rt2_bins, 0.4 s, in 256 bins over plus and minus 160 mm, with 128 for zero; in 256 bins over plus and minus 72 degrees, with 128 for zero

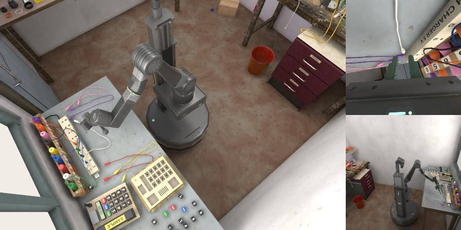R -55 -608 67, -57 -43 -70, 41 -89 21, 21. Base. Camera 617 -469 1155, -34 23 -91, 60 80 -2

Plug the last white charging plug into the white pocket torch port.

0 106 115 113 144 136 137 206 128 128 128
